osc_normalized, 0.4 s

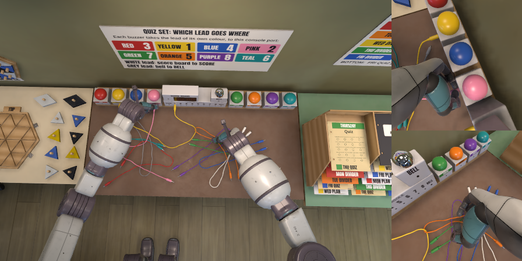R 769 -369 93, 2 57 -82, 40 -75 -52, 10, tips 24 37 133, 26 80 136, 9 54 92. L 931 -39 45, 30 -67 -68, -4 -73 69, 0, tips 22 -45 133, 27 -69 137, 9 -56 78. Base. Camera 550 -255 1236, 22 0 -98, 2 -100 1

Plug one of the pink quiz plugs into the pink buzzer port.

[0.000, 0.000, 0.000, 0.000, 0.000, 0.000, 0.83, 0.000, 0.000, 0.000, 0.000, 0.000, 0.000, 0.000, 0.000, 0.000, -0.053, 0.013, -0.012, 0.000, 0.000, 0.000, 1.00, 0.000, 0.000, 0.000, 0.000, 0.000, 0.000, 0.000, 0.000, 0.000, 0.002, 0.000, 0.000]
